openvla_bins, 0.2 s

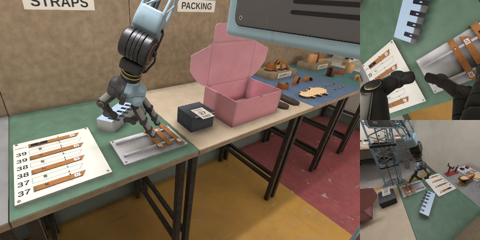R -205 -2 762, -34 69 64, 94 31 16, 19, tips 0 -23 158, 30 124 157, 0 20 160, -30 121 161. Base. Camera 496, 5 -87 -49

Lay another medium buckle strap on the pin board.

160 131 141 133 112 90 31 128 128 128 128 128 128 128 128 128 128 128 128 128 128 128
